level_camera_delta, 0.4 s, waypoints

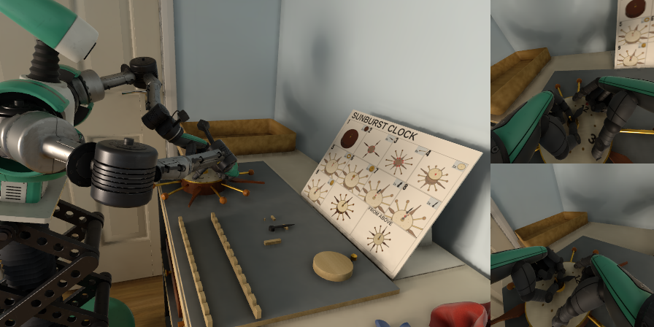R -94 393 985, -55 67 50, 67 -1 74, 71, tips 19 -12 122, 16 104 124, 7 43 74, -10 40 66, -21 40 60. L -115 394 1001, 30 92 -26, -66 0 -76, 1, tips 18 -35 106, 18 -57 108, 7 -44 69, -10 -40 61, -21 -40 55. Base. Camera 457, 1 34 94, 100 -3 0

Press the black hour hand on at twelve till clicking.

R498507499498499501484t494505500i496487502m500500500r501500500l500500500 L501494500500500500499t503478486i505521484m500500497r500499496l500499497 B500500500
